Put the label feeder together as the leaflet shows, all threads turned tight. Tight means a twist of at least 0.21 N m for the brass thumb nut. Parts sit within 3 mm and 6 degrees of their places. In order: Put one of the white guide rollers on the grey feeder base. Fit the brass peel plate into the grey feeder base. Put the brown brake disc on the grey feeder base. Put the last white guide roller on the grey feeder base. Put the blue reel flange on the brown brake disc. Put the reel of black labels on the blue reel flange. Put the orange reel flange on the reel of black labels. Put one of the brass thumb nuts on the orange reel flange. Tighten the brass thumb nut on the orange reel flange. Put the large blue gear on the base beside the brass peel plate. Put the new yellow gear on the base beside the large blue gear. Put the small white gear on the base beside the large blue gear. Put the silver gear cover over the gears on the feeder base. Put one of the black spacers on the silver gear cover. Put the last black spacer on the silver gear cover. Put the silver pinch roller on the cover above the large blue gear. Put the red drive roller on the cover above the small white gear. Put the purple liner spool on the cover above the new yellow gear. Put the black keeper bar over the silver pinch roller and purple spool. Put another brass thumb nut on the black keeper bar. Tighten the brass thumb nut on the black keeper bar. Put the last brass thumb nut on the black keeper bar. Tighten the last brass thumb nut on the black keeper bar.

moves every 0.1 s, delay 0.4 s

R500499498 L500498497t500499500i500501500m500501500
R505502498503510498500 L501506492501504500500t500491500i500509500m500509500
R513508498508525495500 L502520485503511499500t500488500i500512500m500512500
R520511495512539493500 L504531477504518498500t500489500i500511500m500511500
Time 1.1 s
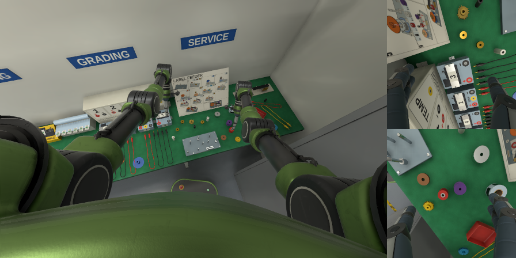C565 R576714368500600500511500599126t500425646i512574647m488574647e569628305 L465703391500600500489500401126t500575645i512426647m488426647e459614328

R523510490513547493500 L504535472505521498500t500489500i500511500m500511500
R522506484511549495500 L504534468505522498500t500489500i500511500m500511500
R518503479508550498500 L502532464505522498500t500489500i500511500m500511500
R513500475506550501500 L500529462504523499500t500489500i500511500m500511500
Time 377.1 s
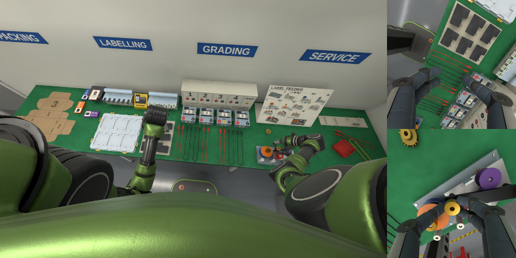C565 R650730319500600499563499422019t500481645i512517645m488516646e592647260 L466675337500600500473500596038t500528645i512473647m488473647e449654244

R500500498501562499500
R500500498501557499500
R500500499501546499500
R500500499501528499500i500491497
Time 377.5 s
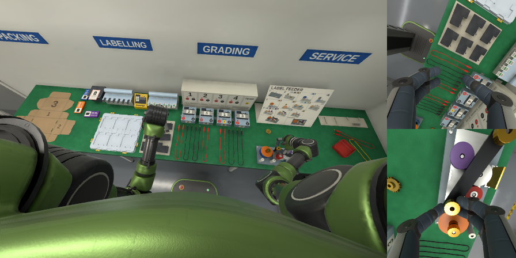C565 R650730319499600499487499401019t500481645i512517645m488516646e580652253 L467675337500600500473500596038t500528645i512473647m488473647e450654244

hold
R500500499500503499500
hold
hold
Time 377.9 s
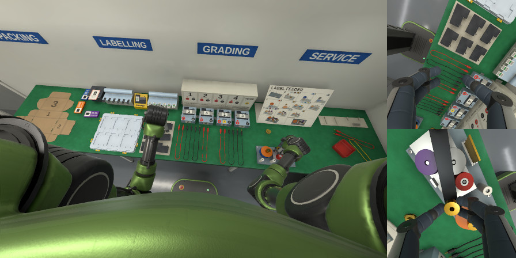C565 R650730319499600500438500422018t500481645i512517645m488516646e575653251 L466675337500600500473500596038t500528645i512473647m488473647e450654243

hold
R500498499500497500500t500507498i500495499m500495499
R499496499500492500500t500501500i500499500m500499500
R499495499500477500500t500499500i500501500m500501500
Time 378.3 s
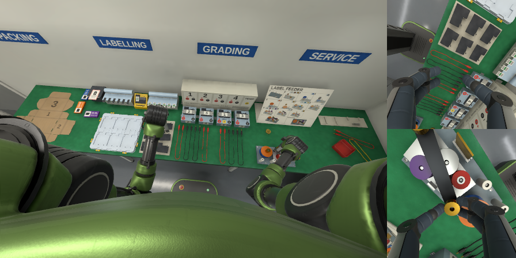C565 R650730319500600500433500425019t500481645i512517645m488516646e575653251 L467675337500600500473500596038t500528645i512473647m488473647e450654244

R499494499500462500500t500498500i500502500m500503500
R499494499500448500500t500497499i500504499m500504499
R499496499500439500500m500504500
R499498500501433500500i500502500
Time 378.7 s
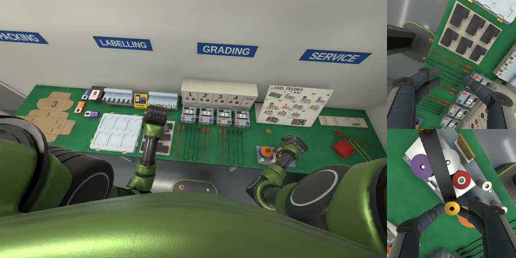C565 R650730319500600500441500419021t500479646i512518646m488517646e575653251 L466675337500600500473500596038t500528645i512473647m488473647e449654244

R500499500501430500500t500499500
R500498500501430500500m500502500
R500498499501430501500i500501501m500502500
R499498499500430501500i500502501m500502500
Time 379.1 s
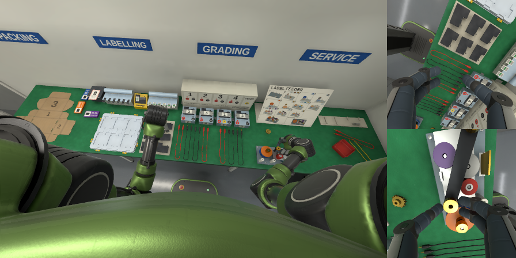C565 R649729319500600499505499400028t500476645i512521645m488521646e582652254 L466675337500600500473500596038t500528645i512473647m488473647e450654244

R499499499500429501500
R498499499499429500500
R499498498499429500500t500499500
R498498498499430500500i500501500
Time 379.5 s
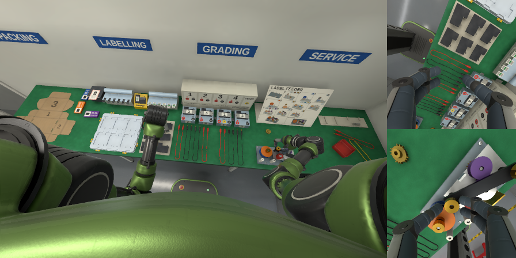C565 R649729319500600500584500446030t500476645i512523646m488523646e594646262 L466675337500600500473500596038t500528645i512473647m488473647e449654244

R499498498499430501500
R499498499499430501500
R499498499500430500500
R499498499500430500500
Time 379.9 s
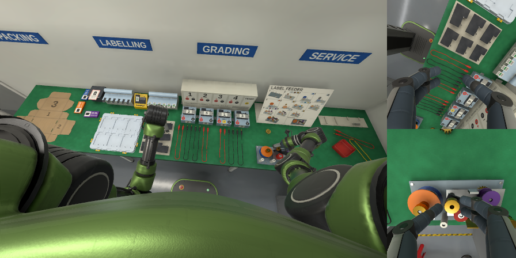C565 R649729318501600500596499528031t500475645i512524646m488524646e603638272 L466675337500600500473500596038t500528645i512473647m488473647e449654243

R499499499500429500500
R499499499499429499500
R499499499499429499500
R499499499499430499500
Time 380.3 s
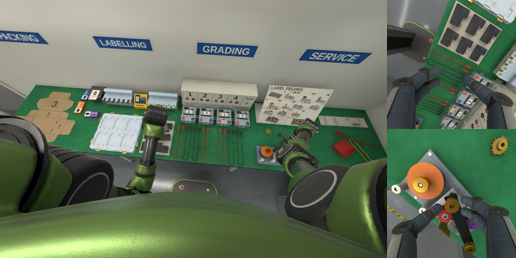C565 R649728318500600501552499586032t500475645i512524646m488524646e602636278 L466675337500600500473500596038t500528645i512473647m488473647e449654243

R499499499500430499500
R499499498500430499500
R499499499500430499500
R500499499500430499500
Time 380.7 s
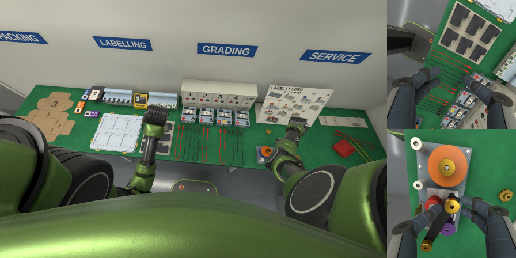C565 R650728318500600500469500595032t500475645i512524646m488524646e591643273 L466675337500600500473500596038t500528645i512473647m488473647e449654243

R500499499500430500500
R500500499501432500500
R499501500501437499500
R500502500502443499500
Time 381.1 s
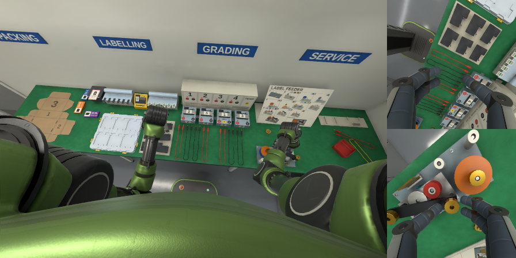C565 R650728318499600500408500540032t500475645i512524646m488524646e580650262 L466675337500600500473500596038t500528645i512473647m488473647e449654243

R500501500501460499500
R501500500501479499500
hold
hold
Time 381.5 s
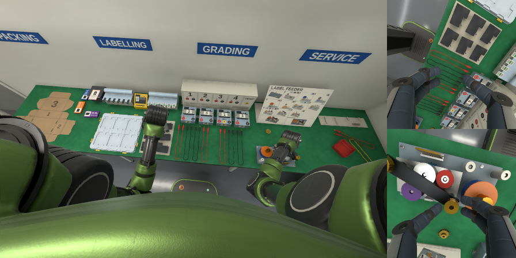C565 R650729319499600499407499464032t500475645i512524646m488524646e574653253 L466675337500600500473500596038t500528645i512473647m488473647e449654244

hold
hold
hold
R499499498
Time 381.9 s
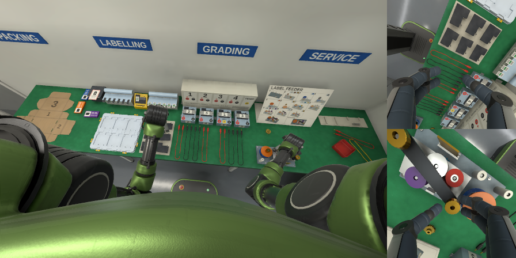C565 R650729319500600500415500447032t500475645i512524646m488524646e574653252 L466675337500600500473500596038t500528645i512473647m488473647e449654244

hold
R499499498
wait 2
R499499499500502500500t500504500i500495500m500495500
R500499500500508500500
R500499500500523500500t500504500
R500499499500538500500t500504500i500495500m500496500
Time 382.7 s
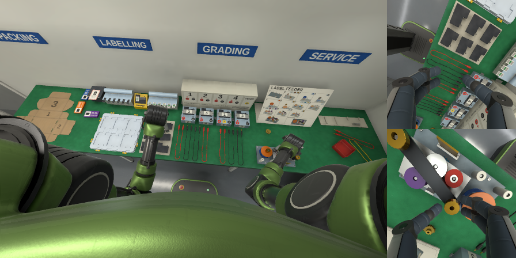C565 R650729319500600500415500447032t500475645i512524646m488524646e574653251 L466675337500600500473500596038t500528645i512473647m488473647e449654244

R499499499500551500500t500504500i500497500
R499499498500561500500t500505499i500496499m500496499
R500499499500567499500t500512495i500492497m500491497
R500499499500570499500t500516493i500490495m500489495
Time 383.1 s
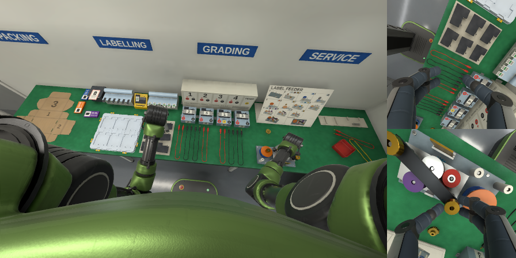C565 R650729319500600500405500468023t500479645i512519646m488519646e575653253 L466675337500600500473500596038t500528645i512473647m488473647e449654244

R500499499500571499500t500514494i500492497m500490496
R499498499500571500500i500490497m500488496
R499498499499571500500t500515495i500489497m500487496
R499498499499570501500t500515494i500488496m500486495
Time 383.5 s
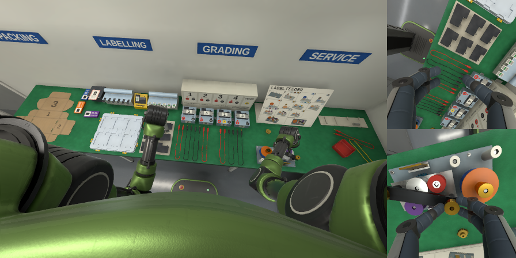C565 R650730318500600501414500551018t500481644i512516645m488517646e580650262 L466675337500600500473500596038t500528645i512473647m488473647e449654243

R499498499499570501500
R499498499500570501500t500514495m500487496
R499498499500571501500i500489496
R499498499500571501500
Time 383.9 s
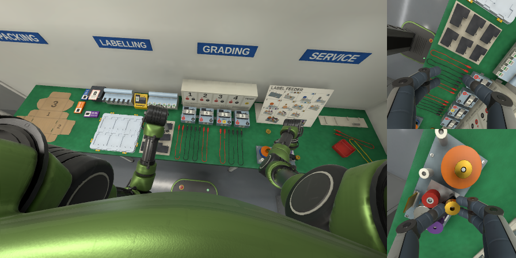C565 R650730318500600500482500598018t500482644i512516646m488517646e591643274 L466675337500600500473500596038t500528645i512473647m488473647e449654243

R499498499500571501500t500513495i500490497m500488496
R499498499501571500500
R499499499501571500500t500512496m500489496
R499499499501571500500
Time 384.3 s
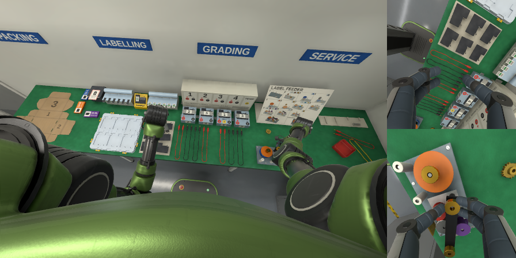C565 R649730318500600500553500585018t500482644i512516646m488517646e603635279 L466675336500600500473500596038t500528645i512473647m488473647e449654243

R499498499501572501500
R499498499502572500500i500491497
R499499499502572500500t500512496m500490497
R499499499502571500500
